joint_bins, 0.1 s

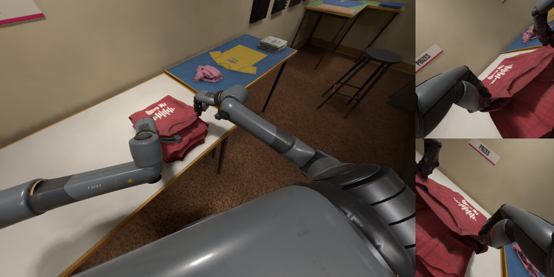R joints 13 44 -22 117 43 -45 5, 599 -152 143, 32 23 -92, 75 53 39, 0, tips 16 40 124, 24 51 125, 6 51 126, -13 48 121. L joints 52 53 -81 130 0 -90 101, 516 62 153, 36 4 -93, -93 -10 -36, 0, tips 16 -38 124, 24 -50 125, 6 -51 125, -13 -47 121. Torso joints 685. Base. Head -20 55. Camera 118 -25 609, 54 -20 -82, -34 -94 0

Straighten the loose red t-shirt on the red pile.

128 129 129 130 128 126 130 0 128 128 128 128 128 128 128 128 128 128 128 128 128 127 128 130 128 125 128 0 128 128 128 128 128 128 128 128 128 128 128 128 128 128 128 128 128 128
